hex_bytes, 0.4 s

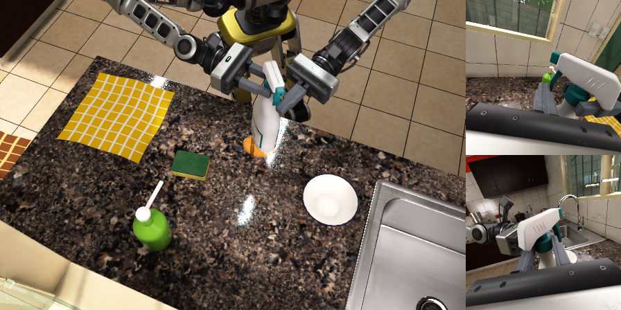R 87 653 520, 87 1 -50, -50 -1 -87, 32. L 112 668 472, -70 18 -69, -70 0 71, 0. Camera 947, 1 88 47, 100 -1 0

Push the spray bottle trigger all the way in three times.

800800800800800800FF47F57A3833800800800FFF
